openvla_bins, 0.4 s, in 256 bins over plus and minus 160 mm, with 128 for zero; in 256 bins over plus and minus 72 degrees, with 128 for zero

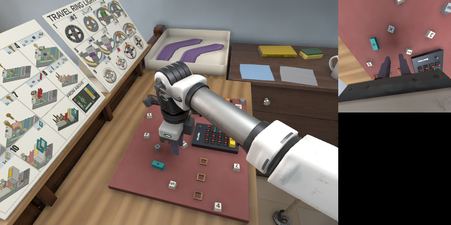R 24 98 563, 6 75 66, 37 -64 68, 24. Camera 1387, -6 -74 -67

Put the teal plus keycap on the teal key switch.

92 150 121 128 130 131 55
